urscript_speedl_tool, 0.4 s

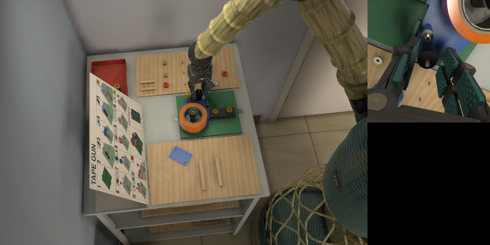R 47 1197 770, 0 100 0, -97 -1 -24, 35. Base. Camera 1286, -1 89 46, 100 1 0

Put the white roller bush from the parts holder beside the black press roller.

speedl(in_tool([-0.021, -0.031, -0.088, 0.00, 0.00, 0.00]), a=5)
rq_move(174)
set_base([0.000, 0.000, 0.000])
